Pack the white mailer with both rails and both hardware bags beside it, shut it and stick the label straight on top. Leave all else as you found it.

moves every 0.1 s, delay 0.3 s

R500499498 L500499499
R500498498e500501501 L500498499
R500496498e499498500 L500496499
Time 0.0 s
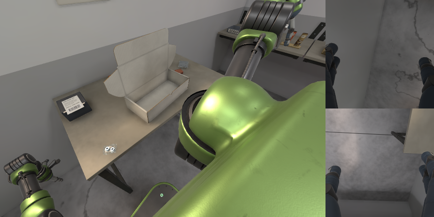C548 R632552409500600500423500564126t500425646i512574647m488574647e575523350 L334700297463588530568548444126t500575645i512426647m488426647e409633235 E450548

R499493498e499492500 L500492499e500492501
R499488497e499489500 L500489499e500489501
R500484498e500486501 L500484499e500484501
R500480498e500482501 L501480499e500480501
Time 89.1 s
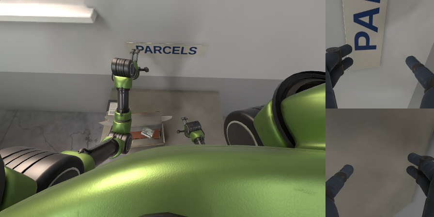C568 R546731304491582557487443581088t500447645i512552647m488552647e565639210 L466637378507538592499593462087t500552646i512448647m488448647e451648263 E488569

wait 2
R499500500
L499499499
R499500499
R499499499
hold
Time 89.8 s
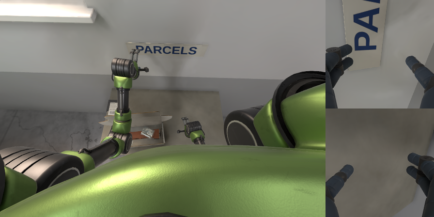C568 R546731304491582557487443581088t500447645i512553647m488552647e565639210 L466637378507538592499593462087t500552646i512448647m488448647e451648263 E488569

hold
hold
hold
Rt500496501i500503501m500503501
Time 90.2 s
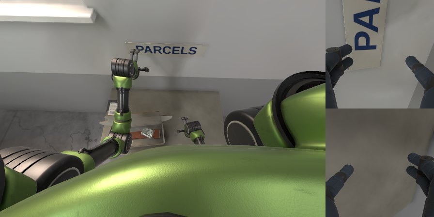C568 R546731304491582557487443581088t500447645i512552647m488552647e566639210 L466636378507538592499593462087t500552646i512448647m488448647e451648263 E488569

Rt500489501i500510501m500510501
Rt500486501i500517500m500517500
Rt500482499i500517499m500518499
Ri500512499m500512499
Rt500492499m500506499
Rm500502500
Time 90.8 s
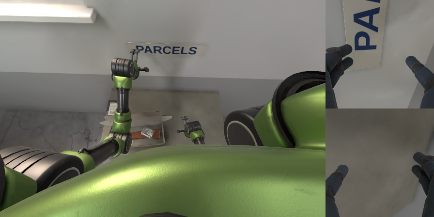C568 R546731304491582557487443581118t500433646i512568647m488568647e565639210 L466636378507538592499593462087t500552646i512448647m488448647e451648263 E488569

hold
hold
B495504499
B486510497
B476517494
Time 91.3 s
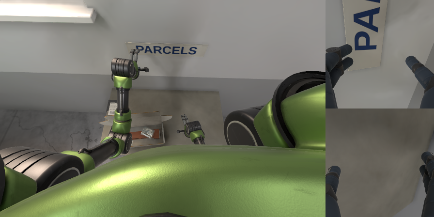C568 R546731304491582557487443581126t500425645i512574647m488574647e566639210 L466636378507538592499593462087t500552646i512448647m488448647e451648263 E488569

L497497492 B467523492
B459529491
B453534490
B449537488
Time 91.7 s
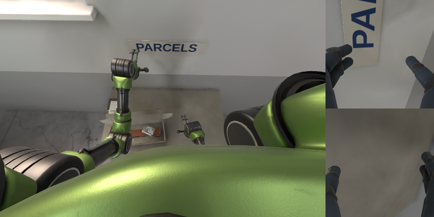C569 R545731302491582556487443581126t500425645i512574647m488574647e565638207 L466637376507538592499592462087t500552646i512448647m488448647e450648260 E488569

B447539487
B447539487
B448538488
B452535489
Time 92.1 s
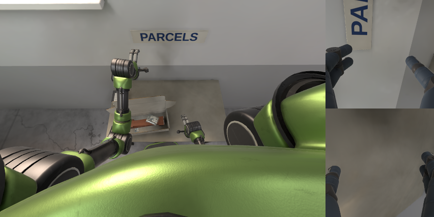C568 R546731304491582557487443581126t500425645i512574647m488574647e566639211 L466636378507538592499593462087t500552646i512448647m488448647e451648263 E488569

B457531490
B463526491
B471521493
B481514496
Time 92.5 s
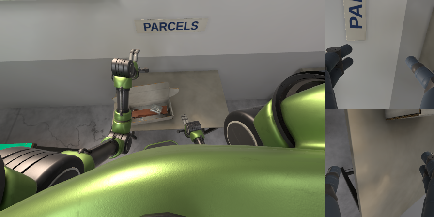C568 R546730305491582557487442581126t500425645i512574647m488574647e566639212 L466636378507537592499593463087t500552646i512448647m488448647e452648264 E488569

B491507498
hold
hold
hold
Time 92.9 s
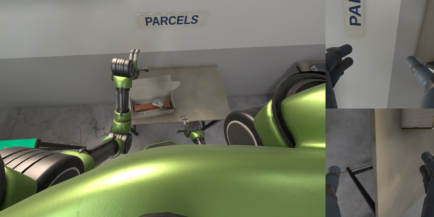C568 R546730306491582557487442580126t500425645i512574647m488574647e566639213 L466636378507537593500593463087t500552646i512448647m488448647e452648265 E488569

hold
hold
hold
hold
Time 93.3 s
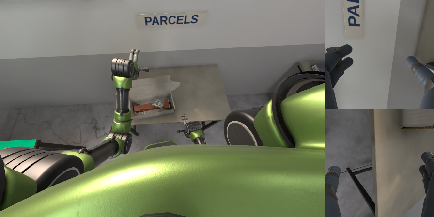C568 R546731304491582556487443581126t500425645i512574647m488574647e565639209 L466637377507538592499593462087t500552646i512448647m488448647e451648262 E488569

hold
hold
hold
hold
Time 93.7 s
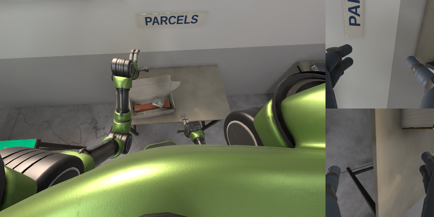C568 R546731305491582557487442581126t500425645i512574647m488574647e566639211 L466636378507538592499593462087t500552646i512448647m488448647e451648263 E488569

hold
R493496503500497500500t500506500i500494500m500494500 L501506491497500500500
R485493508500493501500t500512500i500488500m500488500 L503515484494501501500
R471494518500488501500t500512500 L506529474489502501500
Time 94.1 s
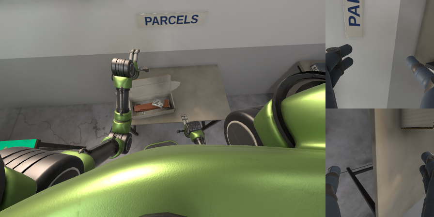C568 R546731304491582557487443581126t500425645i512574647m488574647e565639210 L466637378507538592499593462087t500552646i512448647m488448647e451648263 E488569

R460498525500484501500t500511499i500490499m500490499 L508541469485502502500
R451501530500481501500t500511500i500489500m500490500 L508552469483503502500
R447502532500479501500t500502500i500499500m500499500 L507558473484503503500
R445500531500479500500t500512501i500491501m500491501 L504560483487503503500
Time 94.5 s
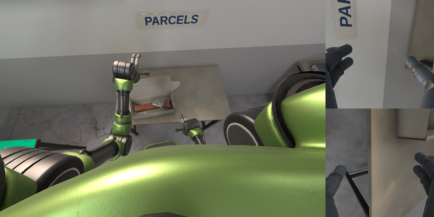C568 R538729310484582555478443579106t500438646i512561647m488562647e569642217 L468645371508547588498588453087t500552646i512448647m488448647e451649259 E488569

R444498531500479500500t500504500i500496500m500496500 L502558493491502502500
R444496530500480499500i500497500m500496500 L499551506495501501500
R445498529500481499500t500501500i500500499 L496543516
R454504525500483499500t500511500i500493500m500493500 L496535518
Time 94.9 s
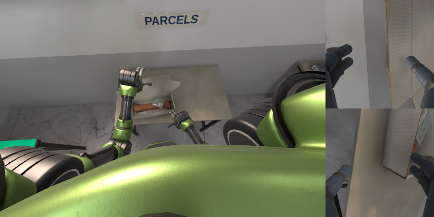C568 R519730320471582550460442571088t500448646i512553647m488553647e569648233 L470665364509561579493579439087t500552646i512448647m488448647e450651253 E488569

R465513518500487500500t500499500i500499500m500499500 L497528514
R480522510500492500500 L498518507
R491527503 L499508502501500500500
R499523497 L500502499505500500500
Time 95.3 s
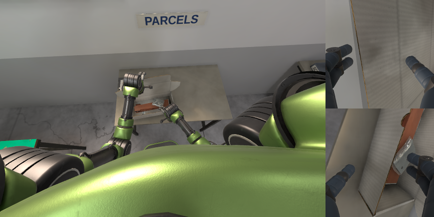C568 R503731329463582543446443562079t500453646i512549647m488550647e562652247 L469679369509563577493578438087t500552646i512448647m488448647e451650254 E488569

R502515493 L502502498511500499500
R502507493 L503504498520500498500
L503506497527500497500
L504506493532500496500
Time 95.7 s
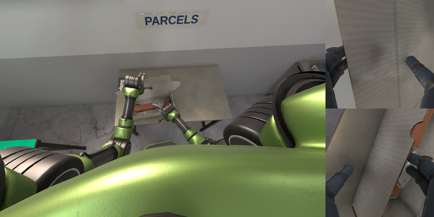C568 R501739329461582542444443560087t500447646i512551647m488551647e560652251 L469681370509559580493581442087t500552646i512448647m488448647e450651252 E488569

L505505489533500496500
R500500499 L506505486534500496500
L507507484534500496500t500498500i500503500m500501500
L507511482531500496500t500494500i500506500m500505500
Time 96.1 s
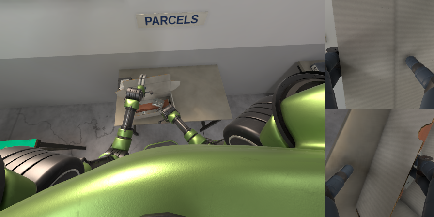C568 R501739328461582542444443560087t500447646i512551647m488551647e560652251 L470683370511529595496596471089t500553646i512447647m488448647e447652237 E488569

L508515478525501497500t500490500i500510500m500508500
Ri500498500 L508521473
L508527469504501499500t500494501i500510501m500507501
L505534469493501500500t500499500i500508501m500507501
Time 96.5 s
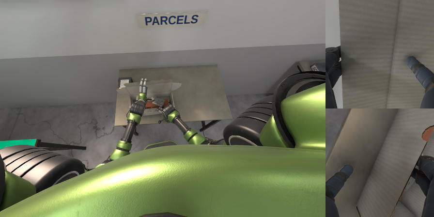C568 R501740329461582542444443560089t500447646i512554647m488551647e560652252 L472684365511495599500600505088t500551646i512445646m488447646e445652227 E488569

Ri500497500 L503539471485500502500t500508499i500505501m500505501
Ri500496500 L500543477479500503500t500508499i500509501m500510502
R501501499500499500500i500493500 L499545483476500503500i500513503m500514503
Ri500491500 L499541492477500503500i500514503m500515503
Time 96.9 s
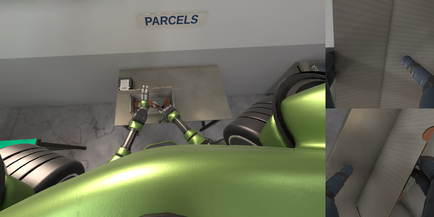C568 R501739330461582542444443560090t500447646i512557646m488551647e560652253 L475691356512495599501600505092t500547646i512438644m488437644e442651222 E488569

Ri500490500 L499535497481500502500i500512502m500514502
Ri500488501 L499524501487500501500i500512502m500512502
Ri500487501 L500512502i500511502
Ri500485501 L500502496495500501500m500507502
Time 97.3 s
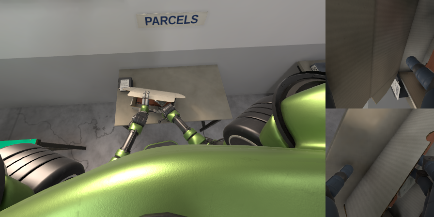C568 R501739330461582542444443561091t500447646i512558646m488551647e560652252 L474705350511520597498598480089t500553645i512445646m488449646e442651221 E488569

R501499495i500483501 L500490492495500501500i500511503
R504492498i500482501 L499474487493500501500i500510502m500505501
R509483501502498500500i500483501 L497459486491500501500m500502501
R517471502504501502500i500487500 L488450488489501502500i500503500m500499500
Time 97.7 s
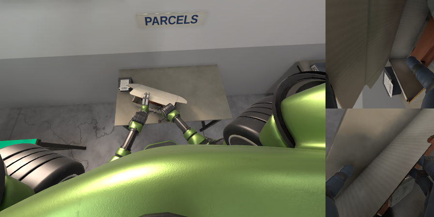C568 R501739330462582542445443562090t500447646i512557646m488551647e559652253 L474705348511526596497597474084t500553645i512451647m488453647e442651221 E488569

R524462502507506504500i500498500 L477448491488502502500i500499500m500495499
R531456499510510507500i500508500 L460464490489503502500i500493499m500495499
R534454500513513509500i500511500 L445482488491505501500i500492499m500495499
R537453508514514510500 L435497487492506501500
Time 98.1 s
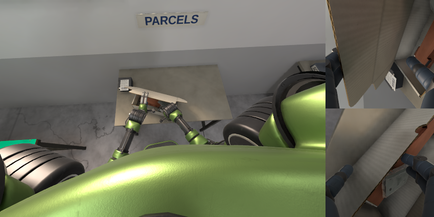C568 R506731330461580545447440560082t500447646i512541646m488552647e563651246 L471691344512538592495593463081t500553645i512456648m488453648e442650216 E488569

R538454520514513509500 L432501487493506501500i500496499
R536460535512510507500 L431503490494505501500i500498500
R533466546510507506500 L431504495496503501500i500499500
R531470554509505505500 L432505506498499501500
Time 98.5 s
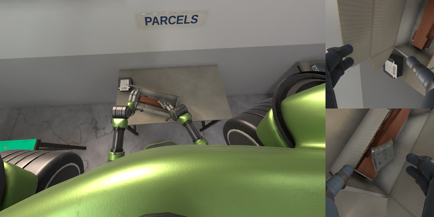C568 R518716334460568562463427557087t500446646i512551646m488552647e566648232 L451687340517547587491588454087t500553645i512449647m488449647e448650215 E488569

R531472557509504504500 L435507516500494501500
R531472557509504504500m500501499 L439507526503490500500
R531472556508504504500 L444507530504487500500
R530472555508504504500 L455506527504488500500
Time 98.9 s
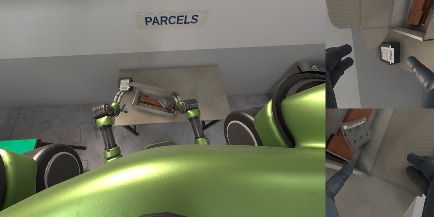C568 R529704350461558571472419551088t500446646i512551646m488551647e559649235 L428688341518550585490587451088t500553645i512447647m488449647e453651222 E488569

R529473552508504503500 L467504520503490500500
R525478543507503503500 L481502511
R519483531505502502500 L491500505
R511490518i500501500
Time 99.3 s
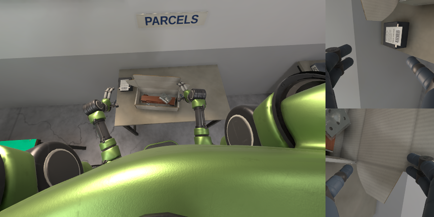C568 R539695369461549578478413544088t500446646i512551646m488552646e555652247 L412691350507546588497589454088t500553645i512447647m488449647e449652232 E488569

hold
hold
hold
R500499499
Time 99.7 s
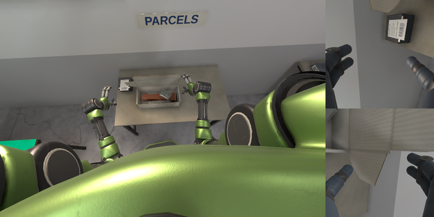C568 R543691378462545580480411541088t500446646i512552646m488552646e555652254 L409691351505546589498589454088t500553645i512447647m488449647e448652234 E488569

hold
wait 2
R505502491499500500500 L510495496501500500500
R508506481498500500500 L521490494502500500500
R504514467494498498500 L537483491
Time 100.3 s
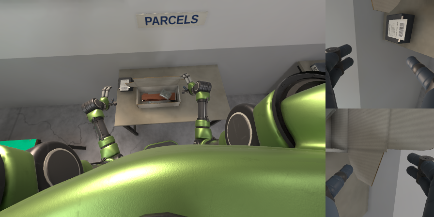C568 R543691378462545581480411541088t500446646i512552646m488552646e555652254 L409691351505546589498589454088t500553645i512447647m488449647e448652234 E488569

R494521457491495495500 L548476488503501500500
R480526453489492493500 L557473486504501500500
R470529453488491492500 L560471485505501500500
R463530455488490492500 L561471485506501499500
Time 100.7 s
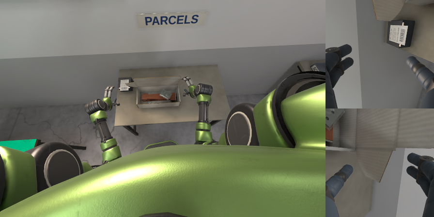C568 R545695369461551577477414545088t500446646i512552646m488552646e554652248 L419686349504544590498590456088t500553645i512447647m488449647e451652227 E488569

R461530456489490492500 L561471485506502499500
R461530456490489492500 L560471485506503499500
R462530454491489493500 L560470485506503499500
R463530453491489493500 L559470484507503499500
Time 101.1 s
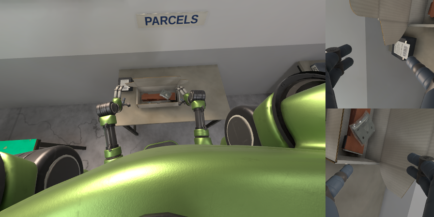C568 R533705354459564565464423553088t500446646i512552646m488552646e556651241 L440677345505539592498592461088t500553645i512447647m488449647e450650216 E488569

R463529453492490494500 L557471484507503498500
R465529452493490495500 L548476487506503498500
R465530452493490495500 L536482491
R467530452493490496500 L521490495
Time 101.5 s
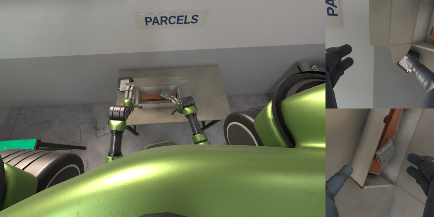C568 R520716338458574553451433555088t500446646i512552646m488552646e562650238 L460666340508532594497595468088t500553645i512447647m488449647e443649209 E488569

R469528454494491496500 L509495497501501500500
R475523461495492497500
R481517471 L500499499
R489510483498497499500
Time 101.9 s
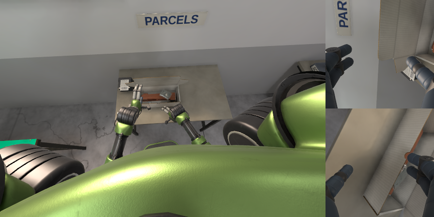C568 R509726322457580542441440554088t500446646i512552646m488552646e568649238 L469662338510529595498596471088t500553645i512447647m488449647e439648210 E488569

R495504492
R499501497499499500500
hold
hold
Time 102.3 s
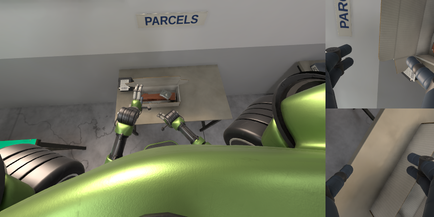C568 R504731314457582538438443553088t500446646i512552646m488552646e571649240 L469662338510528595498596472088t500553645i512447647m488449647e439648210 E488569

hold
hold
B501500499
B509501490
B523502475
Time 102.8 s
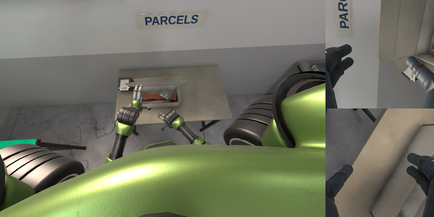C568 R504731314457582537438443553088t500446646i512552646m488552646e571649240 L469662338510528595498596472088t500553645i512447647m488449647e439648210 E488569

B535503461
B540503456
B536502461
B523501475
